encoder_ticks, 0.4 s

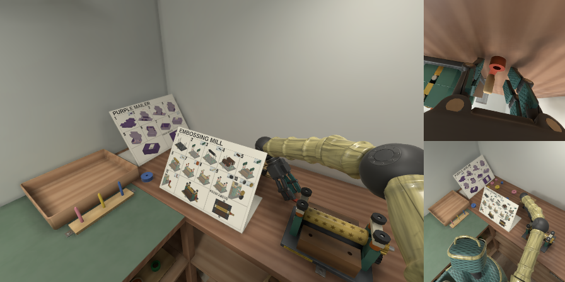R joints 105 -11 49 57 113 107 -21, 815 83 32, -18 -68 -71, 97 -26 0, 51. Torso joints 601. Base. Camera 127 50 604, 74 48 -47, 55 -84 0
3239,1926,2604,2695,3336,3262,1810,51,601,0,0,2048

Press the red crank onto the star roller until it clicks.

3239,1926,2605,2698,3336,3260,1812,11,601,0,0,2048
